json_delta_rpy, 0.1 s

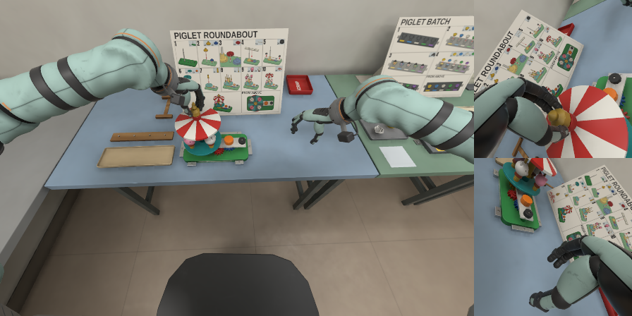R 514 -196 122, 0 0 -100, 70 71 0, 51, tips 13 8 105, 20 71 105, 5 71 106. L 544 130 189, -1 0 -100, -89 46 1, 19, tips 10 -23 104, 20 -55 105, 6 -55 105. Base. Head 1 46. Camera 170 2 518, 54 1 -84, 2 -100 0

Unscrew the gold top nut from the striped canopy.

{"left": {"position": {"x": -0.4, "y": -0.2, "z": 0.0}, "rotation": {"roll": 0.0, "pitch": -0.1, "yaw": 11.6}, "grip": 0.05}}
